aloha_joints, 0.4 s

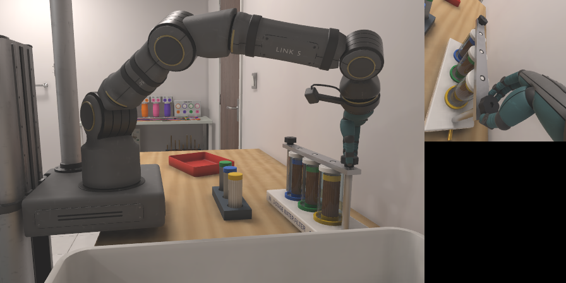R joints 55 51 38 59 9 73 -87, 536 -206 187, 0 0 -100, 58 82 0, 31, tips 12 16 105, 20 60 105, 6 60 105. Torso joints 582. Base. Camera 144 -812 328, 18 97 -16, 98 -19 0
[0.956, 0.884, 0.661, 1.033, 0.157, 1.271, -1.515, 0.38, 0.012, 0.016, 0.105, 0.020, 0.060, 0.105, 0.006, 0.060, 0.105, 0.582, 0.000, 0.000, 0.000]

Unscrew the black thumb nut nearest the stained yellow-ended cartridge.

[0.967, 0.535, 0.529, 1.535, 0.279, 0.674, -0.952, 0.44, 0.013, 0.015, 0.105, 0.020, 0.062, 0.105, 0.006, 0.062, 0.105, 0.582, 0.000, 0.000, 0.000]
